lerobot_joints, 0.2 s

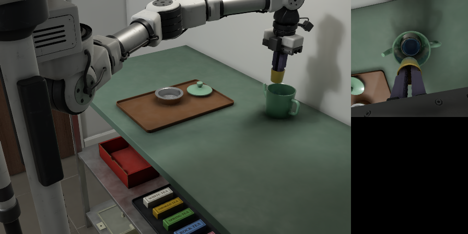R joints -22 97 88 52 86 96 -26, 910 -52 150, -1 1 -100, -8 -100 -1, 8. Torso joints 633. Base. Camera -69 -677 628, 58 65 -50, 75 -66 1
{"j1.pos": -21.7, "j2.pos": 96.8, "j3.pos": 88.4, "j4.pos": 52.0, "j5.pos": 85.7, "j6.pos": 95.8, "j7.pos": -26.2, "grip.pos": 8, "t1.pos": 632.7, "forward.pos": 0.0, "left.pos": 0.0, "turn_left.pos": 0.0}

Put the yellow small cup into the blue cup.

{"j1.pos": -17.7, "j2.pos": 95.8, "j3.pos": 89.4, "j4.pos": 45.6, "j5.pos": 86.8, "j6.pos": 94.6, "j7.pos": -22.7, "grip.pos": 9, "t1.pos": 632.7, "forward.pos": 0.0, "left.pos": 0.0, "turn_left.pos": 0.0}
